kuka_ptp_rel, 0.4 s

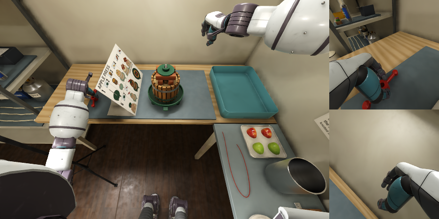R joints 112 48 -107 106 31 -44 68, 829 -143 402, 46 0 -89, 84 33 44, 38, tips 22 29 153, 30 87 155, 5 87 155. L joints 18 28 10 97 2 -81 79, 646 572 55, 32 -17 -93, -20 -97 10, 28, tips 22 -31 152, 30 -77 154, 6 -82 155. Torso joints 546. Base. Head 6 56. Camera 130 8 733, 56 6 -83, 11 -99 0

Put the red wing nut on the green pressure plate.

R: PTP_REL {A1 -0.16, A2 -0.11, A3 -0.05, A4 -0.17, A5 -0.02, A6 0.08, A7 0.02}
R: GRIP(38.1)
L: PTP_REL {A1 2.90, A2 2.17, A3 -0.26, A4 7.20, A5 3.63, A6 -8.94, A7 -3.58}
L: GRIP(12.9)
L: SET_thumb({thumb_x -0.4, thumb_y -4.7, thumb_z -1.4})
L: SET_index({index_x -0.2, index_y 3.2, index_z -1.3})
L: SET_middle({middle_x 0.7, middle_y 2.4, middle_z -0.8})
